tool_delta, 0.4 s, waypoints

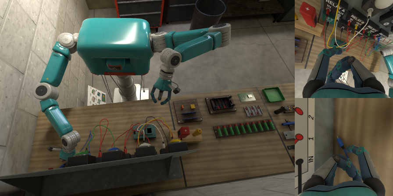R -468 965 37, -41 80 -45, 53 61 59, 0, tips 0 22 80, 15 0 124, 0 -7 98, -15 0 124. L 63 667 287, -18 80 -58, -24 -60 -76, 0, tips 0 -22 80, 15 0 123, 0 8 98, -15 0 123. Base. Camera 1860, 1 91 42, 100 -1 0

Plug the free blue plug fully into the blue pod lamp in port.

R500498505500500500500t500502505i500500500m500491489r500500500 Lt500499505i500500500m500509489r500500500 B500500500
